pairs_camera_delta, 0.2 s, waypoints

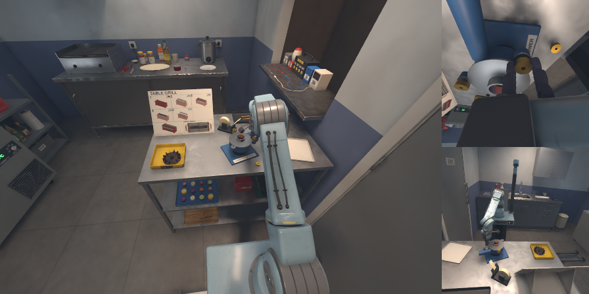R 187 -59 918, 0 72 70, 66 52 -54, 24. Base. Head -6 44. Camera 1582, 0 -72 -70

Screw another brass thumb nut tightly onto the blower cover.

position x=+5 y=-2 z=+2 rotation rx=+0.5 ry=+20.4 rz=+19.9 grip=-6 | base forward=+0 left=+1 turn_left=+0.0
